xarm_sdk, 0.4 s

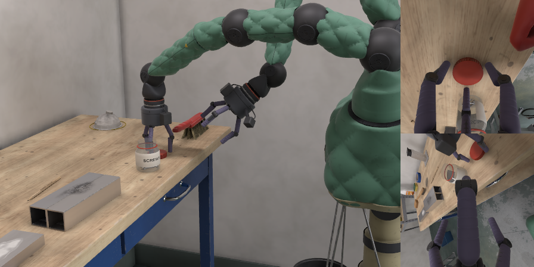R 509 145 121, 71 29 -64, 3 -92 -39, 102. L 701 101 19, 0 0 -100, -81 -58 0, 75. Camera -55 1645 580, 35 -89 -28, -93 -36 -2
right.set_servo_cartesian([508.7, 145.1, 120.7, -148.9, -41.6, -19.9])
right.set_gripper_position(850)
left.set_servo_cartesian([701.3, 101.3, 18.6, 179.8, 0.0, -54.4])
left.set_gripper_position(621)

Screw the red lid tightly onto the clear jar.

right.set_servo_cartesian([508.8, 145.1, 120.6, -148.9, -41.6, -20.0])
left.set_servo_cartesian([700.8, 100.6, 13.6, 180.0, 0.0, -53.6])
left.set_gripper_position(288)
